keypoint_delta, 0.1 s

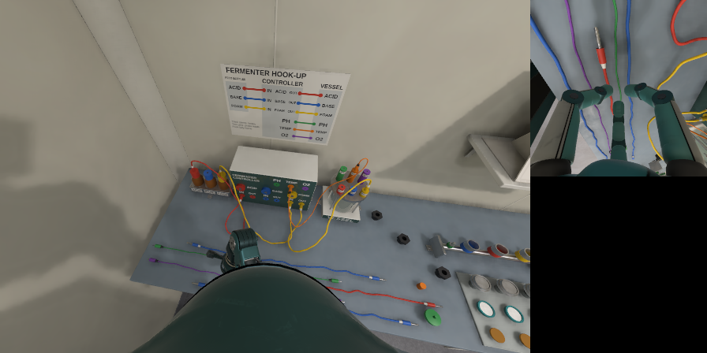R -80 800 208, 13 97 22, 70 -25 67, 21, tips 0 -19 153, 16 9 153, -16 9 152. Base. Camera 875, 0 79 61, 100 0 0

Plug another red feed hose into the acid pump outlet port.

R506501508479501478494508477i500500500m500500500 B500500500
